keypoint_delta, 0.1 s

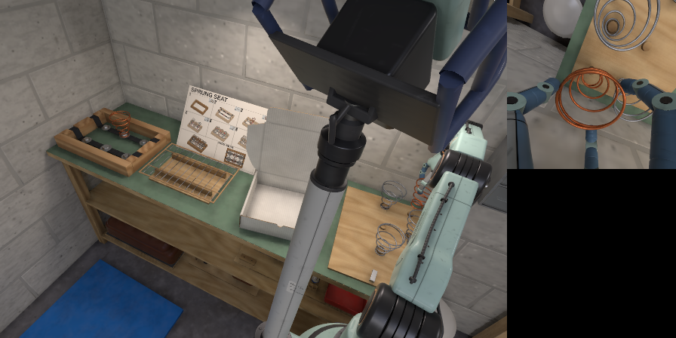R 720 756 791, 1 100 -1, -89 1 46, 89, tips 0 -54 147, 44 25 147, -46 26 147. Base. Camera 1715, 5 67 74, 100 -7 0

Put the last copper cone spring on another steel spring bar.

R491452499486500506512499492t500503500i496498500m505498500 B500500500
